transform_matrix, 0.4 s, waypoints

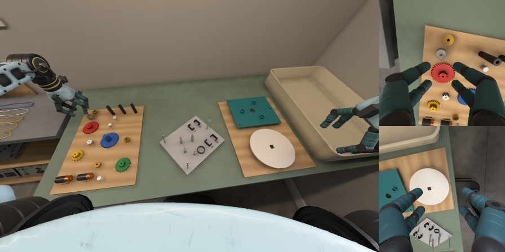R 311 -414 1039, 0 0 -100, -100 0 0, 64, tips 19 -40 131, 19 40 131, -19 40 131, -19 -40 131. L 488 535 898, 0 0 -100, 31 -95 0, 36, tips 19 26 131, 19 -27 131, -19 -27 131, -19 26 131. Base. Camera 123 3 1351, 55 2 -84, 4 -100 0
right matrix: 0.000 -1.000 -0.003 0.311 -1.000 0.000 -0.001 -0.414 0.001 0.003 -1.000 1.039; gripper: 0.064; thumb: 0.019 -0.040 0.131; index: 0.019 0.040 0.131; middle: -0.019 0.040 0.131; ring: -0.019 -0.040 0.131
left matrix: 0.950 0.313 -0.004 0.488 0.313 -0.950 0.002 0.535 -0.003 -0.003 -1.000 0.898; gripper: 0.036; thumb: 0.019 0.026 0.131; index: 0.019 -0.027 0.131; middle: -0.019 -0.027 0.131; ring: -0.019 0.026 0.131
base: 0.000 0.000 0.000

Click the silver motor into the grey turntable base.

right matrix: -0.001 -1.000 0.003 0.311 -1.000 0.001 -0.003 -0.413 0.003 -0.003 -1.000 1.039; thumb: 0.019 -0.040 0.130
left matrix: 0.925 0.381 0.001 0.482 0.381 -0.925 0.001 0.541 0.001 -0.001 -1.000 0.877; gripper: 0.037
